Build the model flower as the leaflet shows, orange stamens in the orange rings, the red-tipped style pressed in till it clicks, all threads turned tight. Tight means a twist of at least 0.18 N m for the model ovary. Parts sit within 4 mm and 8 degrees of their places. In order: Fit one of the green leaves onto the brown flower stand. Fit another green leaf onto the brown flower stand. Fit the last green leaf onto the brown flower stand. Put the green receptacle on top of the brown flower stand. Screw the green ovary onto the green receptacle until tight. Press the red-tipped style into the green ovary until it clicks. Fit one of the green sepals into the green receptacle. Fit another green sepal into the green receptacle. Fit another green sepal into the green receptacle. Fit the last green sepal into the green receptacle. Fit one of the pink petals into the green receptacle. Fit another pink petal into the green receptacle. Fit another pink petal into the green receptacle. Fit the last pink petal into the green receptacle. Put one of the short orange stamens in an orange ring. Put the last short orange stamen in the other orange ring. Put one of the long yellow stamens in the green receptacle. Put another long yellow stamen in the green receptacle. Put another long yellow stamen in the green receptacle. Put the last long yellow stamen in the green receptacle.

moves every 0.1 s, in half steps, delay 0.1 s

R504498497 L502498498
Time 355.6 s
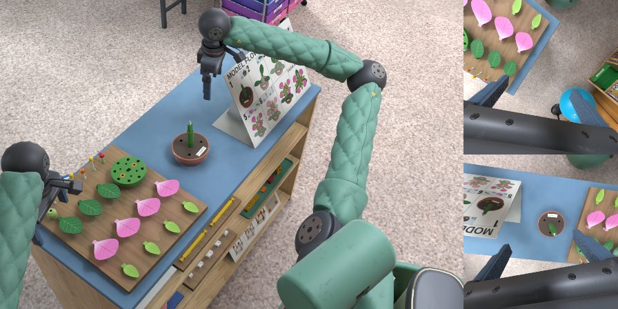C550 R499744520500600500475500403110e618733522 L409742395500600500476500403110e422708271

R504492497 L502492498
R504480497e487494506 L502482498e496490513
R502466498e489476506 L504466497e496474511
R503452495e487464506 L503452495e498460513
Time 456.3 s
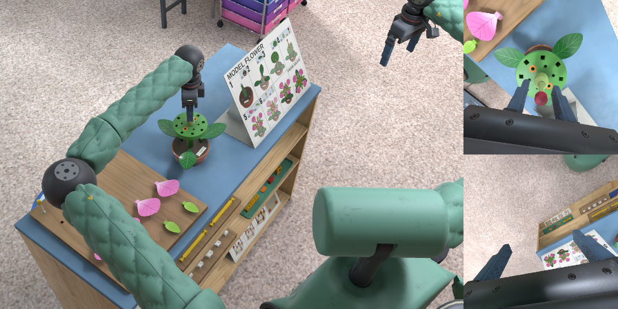C550 R635717529500600500420500440110e728705457 L482773515500600499493501600040e422717402

L500530498
L499520496
L499512496
hold
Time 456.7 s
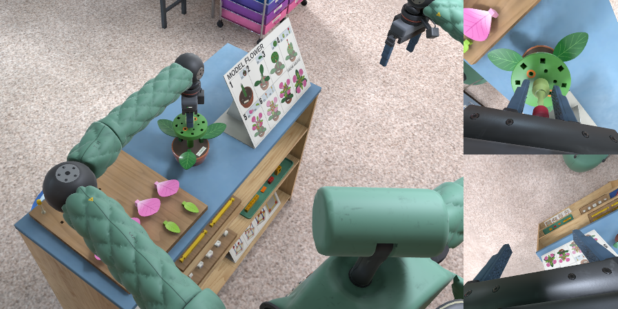C550 R635717530500600500420500440110e728705457 L482779515500600499493501600040e422720402

L500500498
L500498498500500500494
hold
hold
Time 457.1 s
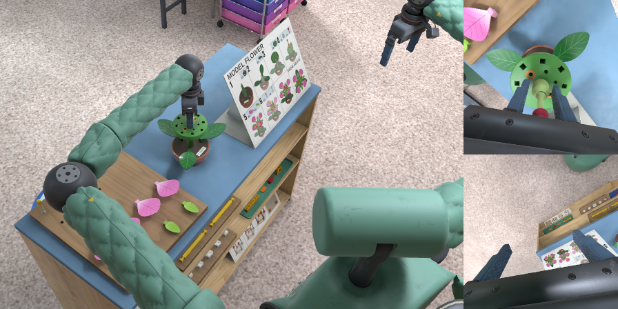C550 R635717529500600500420500440110e728705457 L482780515500600499493501600034e422720403

L499496496502500500494
hold
L499496496500500500494
hold
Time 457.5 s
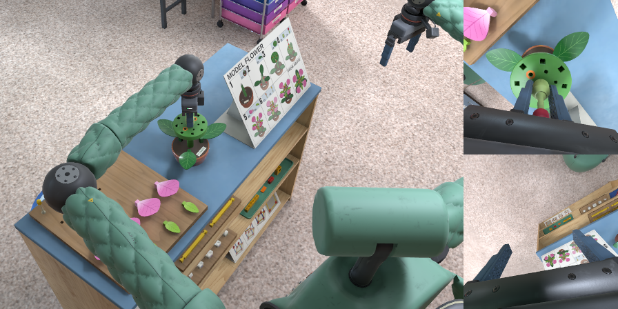C550 R635717530500600500420500440110e728705457 L482780515500600500493500600028e422720402

L499496496500500500494
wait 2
L499496496500542500500
L499496496500578500500e510512512
L499496496500560500500
hold
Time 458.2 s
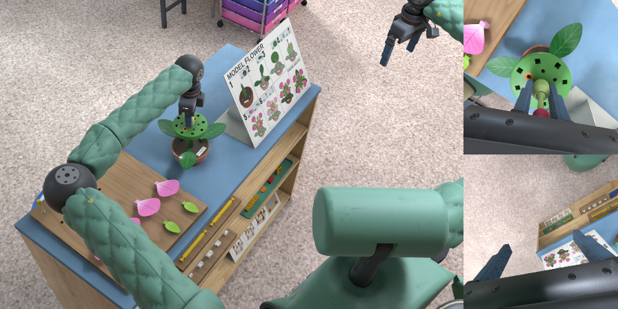C550 R635717530500600500420500440110e728705457 L482780515500600500521500598028e422721402

hold
L501496496500502500500
hold
L501496496500500500510
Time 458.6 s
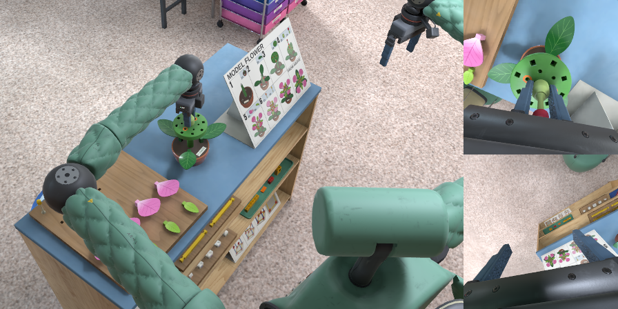C550 R635717530500600500420500440110e728705457 L482780515500600500531500595027e422721402

L501496496500500500509
hold
hold
L500496498
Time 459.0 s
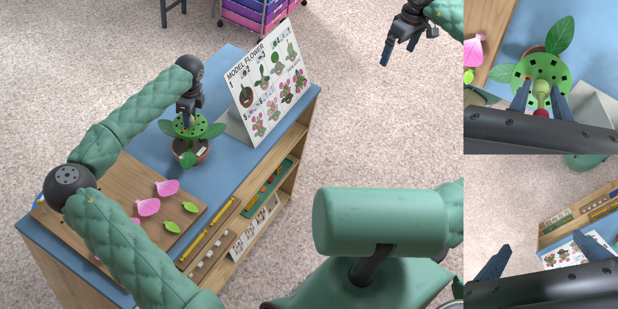C550 R635717529500600500420500440110e728705456 L482780515500600500531500595036e422721402

L500490498
L500480498
L500464498
L499450496e512480510
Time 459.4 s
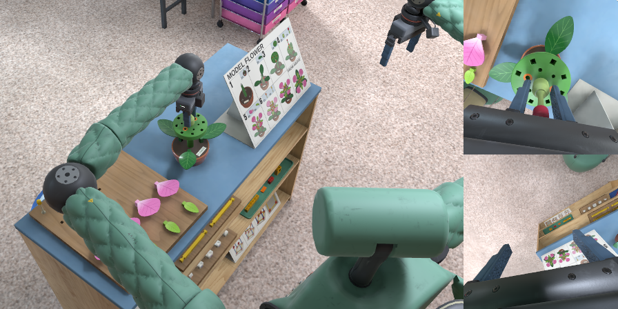C550 R635717530500600500420500440110e728706457 L482778515500600500531500595036e422720402

L499428496e514468510
L499408494500500500494e516460509
L498390488e513452502
L494384477500502500500e507448495
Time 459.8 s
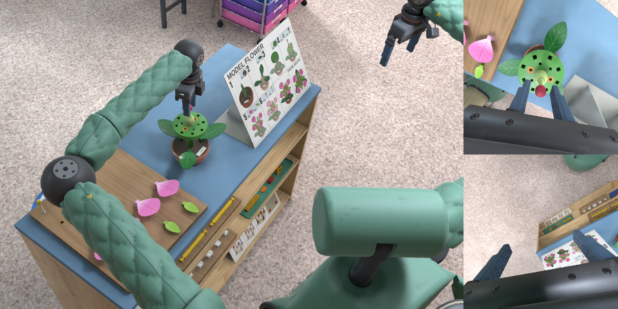C550 R635717529500600500420500440110e728705456 L482764515500600500531500595036e423713402

L481396449500504502500e489452475
L469420420500504502494e469464453
L461458399501506504500
L457494388501508506500
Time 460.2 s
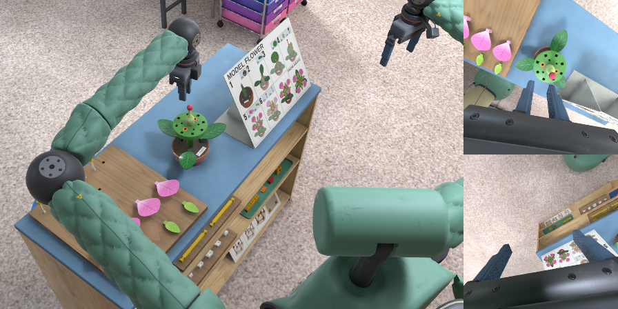C550 R635717530500600500420500440110e728706457 L478742505499600500533500594024e418701393

L458528390501508506500
L460548393501508506500e445526421
L461558395501510506500e449530420
L460558393501510504500e453532417
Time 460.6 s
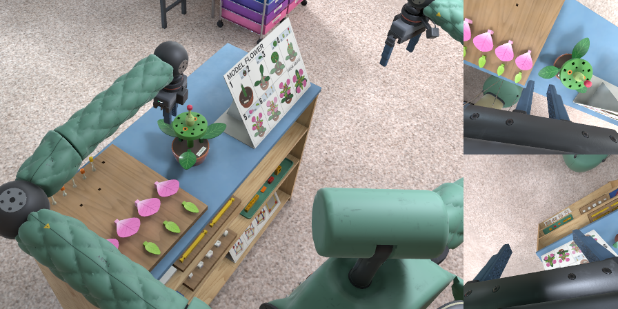C550 R634717529500600500420500440110e728706457 L469746482494600503539500592024e404703374

L460558393501508504500
L460556393503508506500
L460556393503510506500
L461556395501510506500e469534408
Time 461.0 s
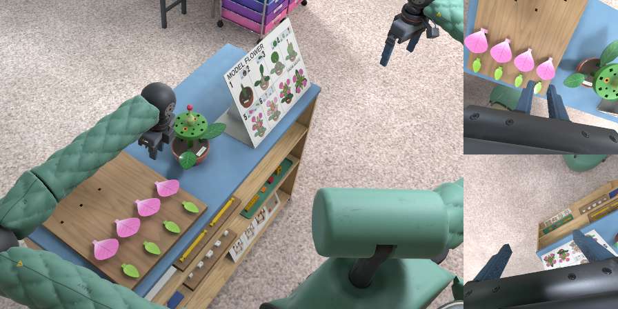C550 R635717529500600500420500440110e728706457 L460759459490599505545500589024e394710352

L461556397501508506500e472528401
L461554397503508506500e478534398
L460554393503508506500e482534391
L460554393503508506500e488536388
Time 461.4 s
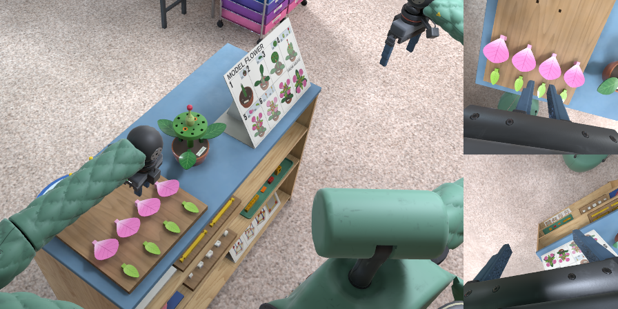C550 R635717530500600500420500440110e728706457 L452772437486599508551500586024e387717328

L458556394503508504500e492538379
L461556399503508504500e499536384
L468568410501506504500e505536402
L475578427500504502500e506538420
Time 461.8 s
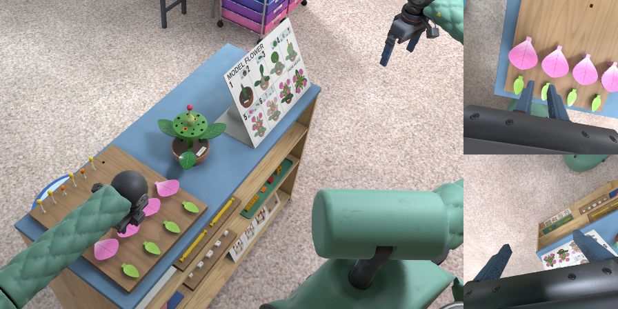C550 R634716529500600500420500440110e728706457 L443784415484598512556500583024e386725301

L484578456e504538455
L492570479e499528486
L497556492
L499540496
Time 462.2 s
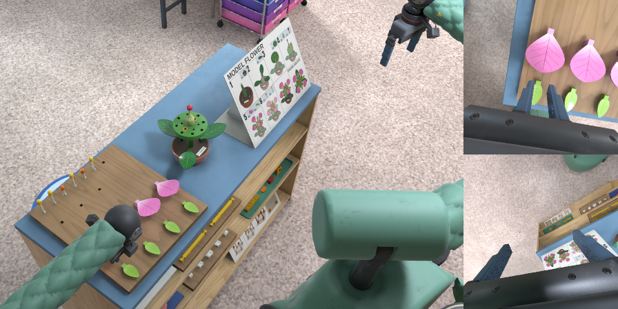C550 R635717529500600500420500440110e728706457 L440801404483598512558500582024e387732289

L500526498
L499518496
L499506496
hold
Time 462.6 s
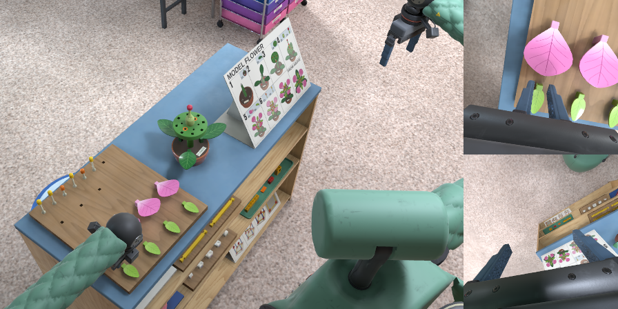C550 R634717530500600500420500440110e728706457 L439808404483598512558500582024e387735289

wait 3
L500498498
L500500498
hold
hold
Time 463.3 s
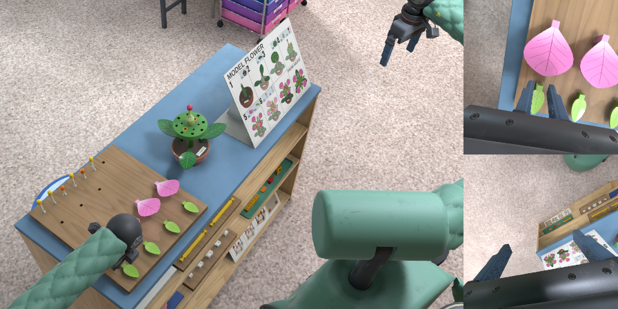C550 R635717529500600500420500440110e728706457 L439808404483598512558500582024e387735289

hold
L500510498500502502500
L502520498
L500522498502500502500
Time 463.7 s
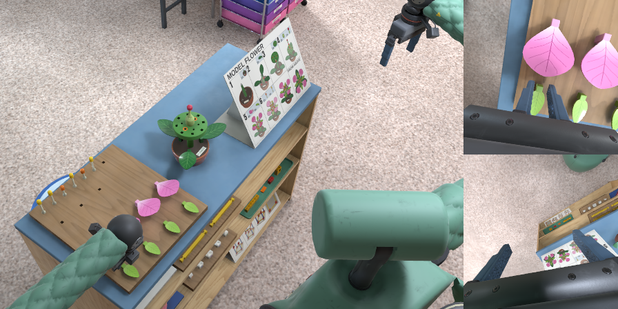C550 R635717529500600500420500440110e728706457 L439810404482598512558501581024e387735290

L500518498
L500514498
L500510498
L499506496
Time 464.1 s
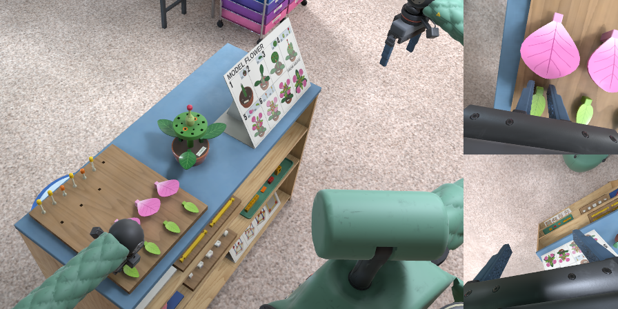C550 R635717529500600500420500440110e728706457 L439814404482597513558500581024e387737290

L499504496500500500476
hold
hold
hold
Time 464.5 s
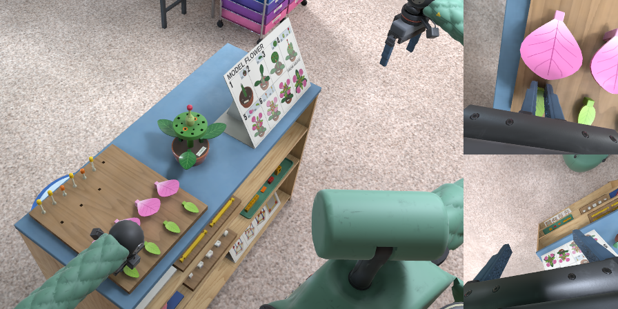C550 R635717530500600500420500440110e728706457 L439815404482597513558500581012e387738290

L502496498
L502490498
L502482498
L500476498
